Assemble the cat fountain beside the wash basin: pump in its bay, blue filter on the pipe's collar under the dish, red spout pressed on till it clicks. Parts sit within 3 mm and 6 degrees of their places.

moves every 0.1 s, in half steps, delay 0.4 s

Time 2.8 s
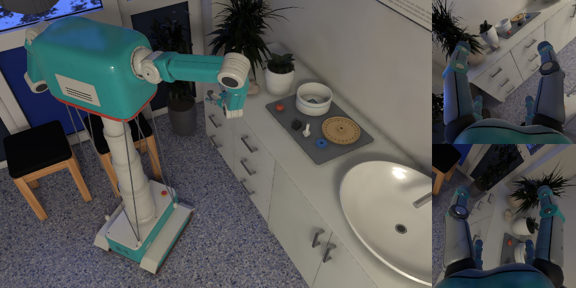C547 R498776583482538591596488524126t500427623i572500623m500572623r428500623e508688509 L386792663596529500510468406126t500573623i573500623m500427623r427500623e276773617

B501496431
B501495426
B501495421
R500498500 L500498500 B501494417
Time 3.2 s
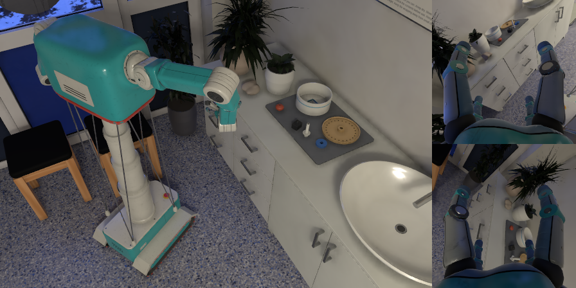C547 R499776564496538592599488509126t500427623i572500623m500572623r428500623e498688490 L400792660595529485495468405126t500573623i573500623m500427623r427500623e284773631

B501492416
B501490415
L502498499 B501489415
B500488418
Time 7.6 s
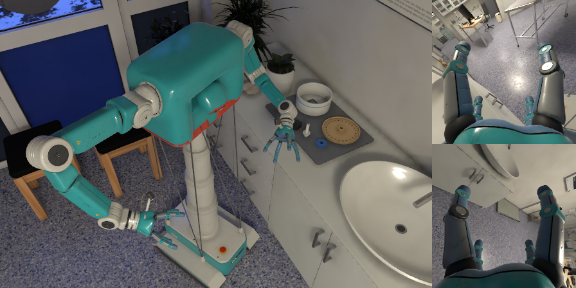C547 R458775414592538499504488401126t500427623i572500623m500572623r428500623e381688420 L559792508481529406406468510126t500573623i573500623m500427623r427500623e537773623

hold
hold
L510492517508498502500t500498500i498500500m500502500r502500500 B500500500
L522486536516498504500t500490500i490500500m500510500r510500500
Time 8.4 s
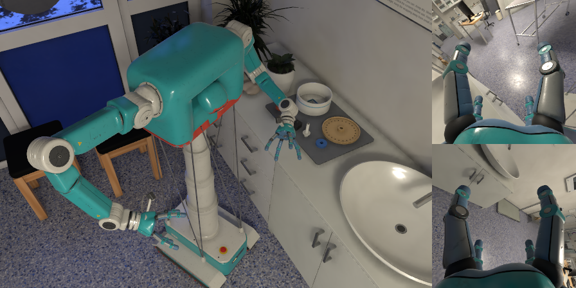C547 R459776413593538500505488401126t500427623i572500623m500572623r428500623e383688419 L561791511482533407406467507126t500571623i571500623m500429623r429500623e538772625

R498500500500502500500 L547478581534492506500t500495500i490500500m500510500r510500500
L544478584534492506500t500495500i496500500m500504500r504500500e526440545
R499496504500500500500 L537478587534490506500t500494500i497500500m500503500r503500500
R500496502 L535478590534488506500t500500501i493500500m500507500r507500500
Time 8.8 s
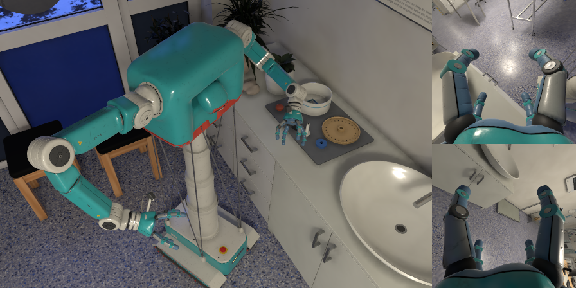C547 R459775414593538500505488401126t500427623i572500623m500572623r428500623e383688419 L570787526483552416407463495101t500558624i557500624m500443624r443500624e546763635

L537480591534488504500t500487500i473500496m500527496r527500496
R502498499 L535482588534488504500t500497500i499500500m500501500r501500500
R504498499500498500500 L533482590533488501500t500498499i506500500m500494500r494500500
R502498500 L530482593533488501500
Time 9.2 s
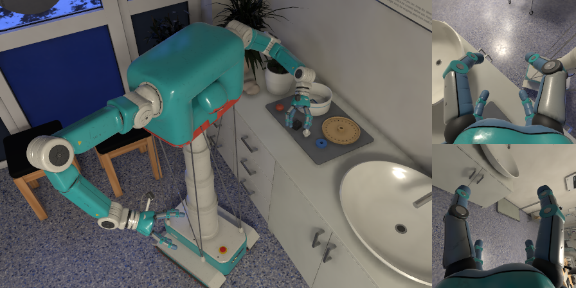C547 R458775414592538499504488401126t500427623i572500623m500572623r428500623e382688420 L580784545486571431410462479088t500551624i550500623m500450623r450500623e553749645

L524484592533488501500
L524486592535486500500
L522486593533486499500e487446522
L519486595533486499500
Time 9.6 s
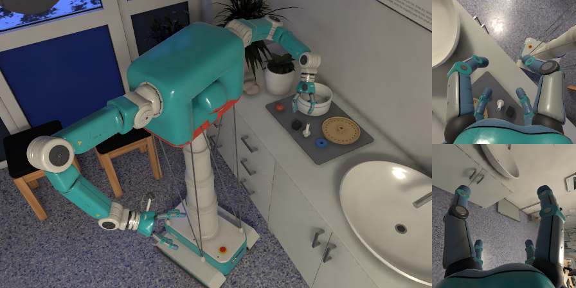C547 R459776414592538500505488401126t500427623i572500623m500572623r428500623e382688420 L588780565490586449413468462078t500547624i544500623m500456623r456500623e556732654

L517488594533486497500
L515490594534486496500
L511490585530486497500
L508492574526488496500
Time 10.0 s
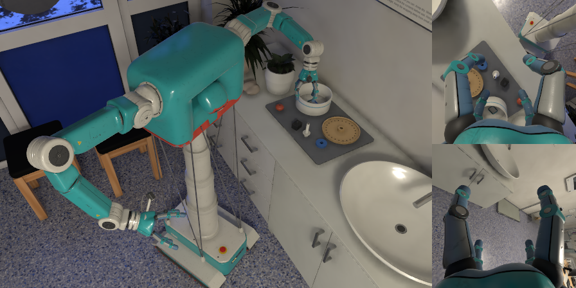C547 R459776414592538500505488401126t500427623i572500623m500572623r428500623e382688420 L593778585494596471418479446083t500548623i548500623m500452623r452500623e554718659

L506494555517492498500
L504496536511496498500
L502498519
hold
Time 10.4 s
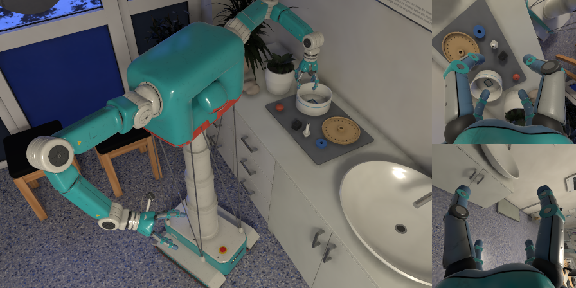C547 R458776414592538500505488401126t500427623i572500623m500572623r428500623e382688420 L596776605499600493424495435083t500548623i549500623m500451623r451500623e550710662

hold
L498498500
hold
R500502500e500506500 L500504500e500510500
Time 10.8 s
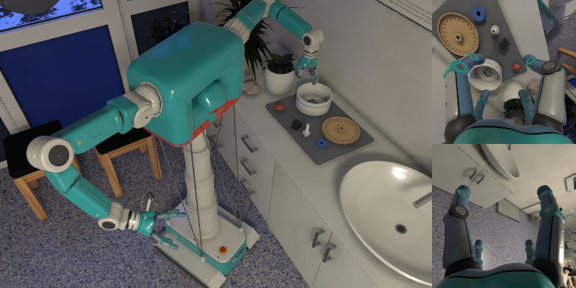C547 R458776414592538500505488401126t500427623i572500623m500572623r428500623e382688420 L597776612500600500426500433083t500548623i549500623m500451623r451500623e548708664

R500512500e500516500 L500514500e500522500
R500524502e500526500 L500522500e498532500
R500534502e500536500 L500532500e498540500
R500540500e498544500 L500540500e500546500
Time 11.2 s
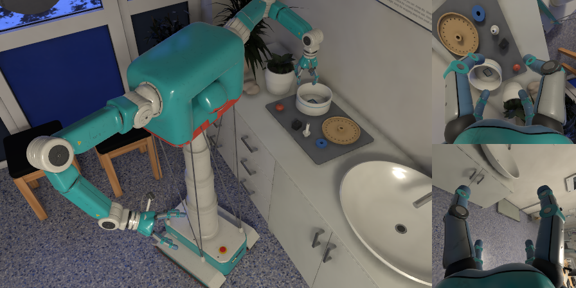C547 R458776414592538500505488401126t500427623i572500623m500572623r428500623e382688420 L597776612500600500426500433083t500548623i549500623m500451623r451500623e548708664

R498548500e496554499 L500550500e500548498
R498540500e498544500 L500540500e500540500
R500538500e500540500 L498536500e500540500
R500540500e500544500 L498540500e500544500
